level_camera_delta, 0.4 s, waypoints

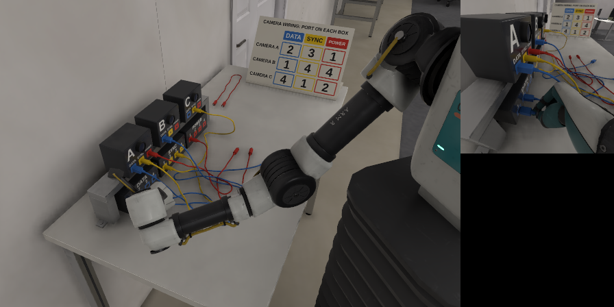R -231 693 651, -49 83 27, 49 1 87, 0, tips 8 50 120, 17 47 124, 6 45 63, -10 43 56, -22 42 51. Base. Camera 722, 0 62 79, 100 -1 0

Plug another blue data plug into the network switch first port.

R494496502500499501500t512530481i508465475m500500500r500500500l500500500 B500500500
